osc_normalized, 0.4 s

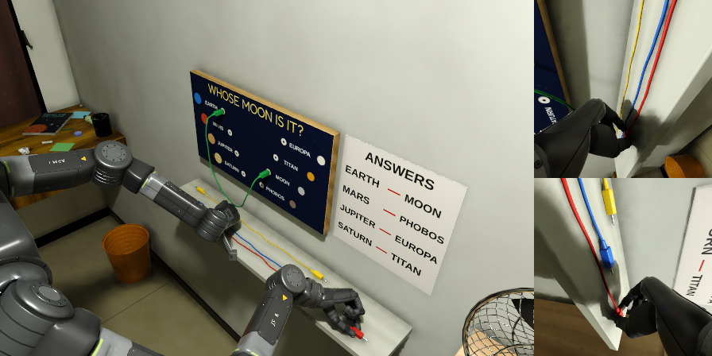R 593 -416 834, 5 -70 -71, 100 1 5, 0, tips 15 36 124, 16 58 125, 6 44 71, -10 40 62, -21 40 56. L 591 109 834, 3 71 -70, -100 0 -5, 0, tips 14 -36 125, 16 -58 126, 6 -44 72, -10 -40 64, -21 -39 57. Base. Camera 17 -720 1695, 57 60 -57, 73 -68 0

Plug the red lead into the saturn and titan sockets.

[-0.016, 0.084, 0.146, -0.017, 0.003, 0.115, 1.00, 0.000, 0.000, 0.000, 0.000, 0.000, 0.000, 0.000, 0.001, -0.020, 0.001, 0.003, -0.019, -0.003, 0.000, -0.014, -0.060, -0.025, 0.124, -0.009, -0.010, -0.174, 1.00, -0.003, 0.017, 0.005, -0.003, -0.017, 0.008, 0.000, -0.001, -0.027, 0.001, 0.000, -0.029, 0.002, -0.005, -0.017, 0.000, 0.000, 0.000]
